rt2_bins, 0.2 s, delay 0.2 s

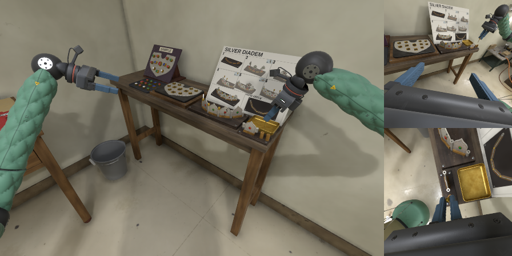R 721 -241 109, 22 31 -92, 80 -59 0, 11. L 790 347 194, 34 -85 -39, -93 -35 -4, 110. Camera 149 6 449, 82 5 -57, 6 -100 0

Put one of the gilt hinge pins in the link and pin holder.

0 128 127 126 128 128 128 235 128 128 128 128 128 128 0
